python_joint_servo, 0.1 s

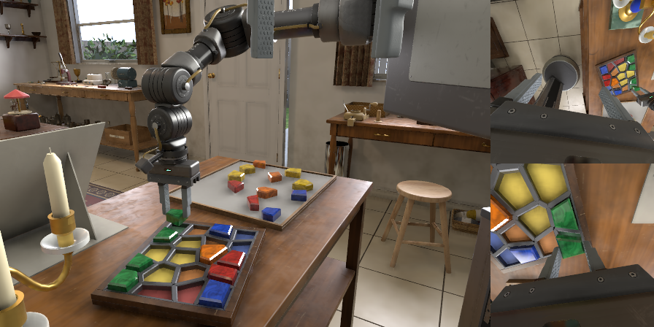R joints 89 39 -120 89 -60 0 -100, 532 -338 66, 0 0 -100, 88 -48 0, 43. L joints 147 19 -124 125 -49 37 -137, 401 149 418, 0 0 -100, 49 -87 0, 110. Torso joints 785. Base. Camera 506 419 406, -17 -94 -29, -98 18 0
right.servo_j([1.556, 0.672, -2.093, 1.559, -1.040, -0.005, -1.750])
right.gripper.move(0.043)
left.servo_j([2.571, 0.330, -2.159, 2.184, -0.859, 0.653, -2.390])
left.gripper.move(0.110)
torso.move(0.785)
base.move(0.000, 0.000, 0.000)

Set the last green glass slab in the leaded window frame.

right.servo_j([1.526, 0.665, -2.096, 1.534, -1.018, -0.016, -1.760])
right.gripper.move(0.033)
